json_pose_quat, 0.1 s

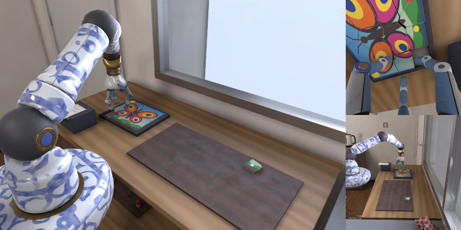R 521 350 44, 0 1 -100, -66 75 1, 57, tips 0 -37 147, 31 19 147, -31 19 147. Base. Camera -54 -512 576, 64 58 -51, 67 -74 -2
{"arm": {"position": [0.521, 0.350, 0.044], "rotation": [0.003, -0.354, 0.935, 0.005], "gripper": 0.057, "thumb": [0.000, -0.037, 0.147], "index": [0.031, 0.019, 0.147], "middle": [-0.031, 0.019, 0.147]}, "base": [0.000, 0.000, 0.000]}

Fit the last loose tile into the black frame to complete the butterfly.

{"arm": {"position": [0.522, 0.335, 0.058], "rotation": [0.003, -0.331, 0.944, 0.005], "thumb": [0.000, -0.036, 0.147], "index": [0.031, 0.018, 0.147], "middle": [-0.030, 0.018, 0.147]}}
